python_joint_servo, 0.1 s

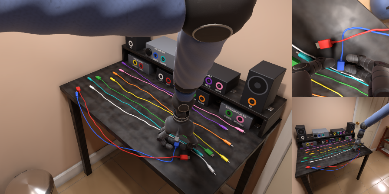R joints 69 106 -118 100 -36 -2 15, 259 -866 4, 10 -2 -99, 41 91 2, 27, tips 0 -25 159, 15 24 160, -15 24 160. Torso joints 829. Base. Camera -411 -650 775, 80 -10 -60, -12 -99 1
arm.servo_j([1.211, 1.857, -2.059, 1.742, -0.625, -0.040, 0.264])
arm.gripper.move(0.027)
arm.move_thumb(0.000, -0.025, 0.159)
arm.move_index(0.015, 0.024, 0.160)
arm.move_middle(-0.015, 0.024, 0.160)
torso.move(0.829)
base.move(0.000, 0.000, 0.000)

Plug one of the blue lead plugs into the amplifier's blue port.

arm.servo_j([1.209, 1.853, -2.065, 1.741, -0.618, -0.042, 0.266])
arm.move_thumb(0.000, -0.026, 0.158)
arm.move_index(0.015, 0.023, 0.160)
